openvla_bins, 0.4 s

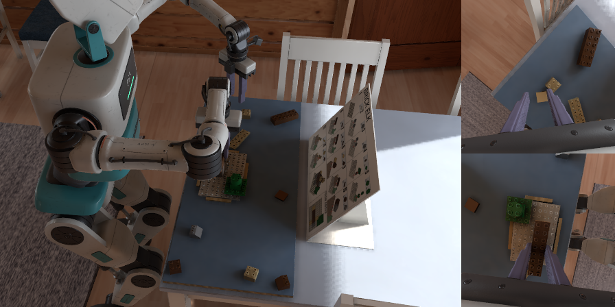R -35 -2 1548, -1 68 73, -99 -11 9, 30. L 20 -204 1751, -1 69 73, 70 52 -48, 41. Base. Camera 1224, 1 -68 -73

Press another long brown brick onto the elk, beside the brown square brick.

128 124 124 128 128 127 100 128 128 128 128 128 128 83 128 128 128
